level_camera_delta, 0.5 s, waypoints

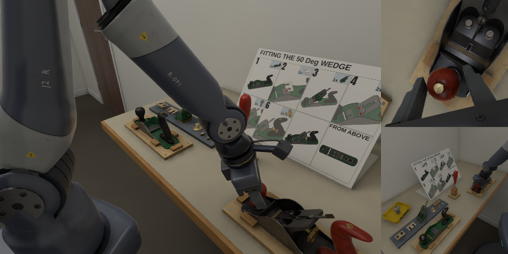R 125 404 377, 38 92 9, -9 14 -99, 52. Base. Camera 464, -3 51 86, 100 7 0

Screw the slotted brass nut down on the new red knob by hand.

R495462499500500501500
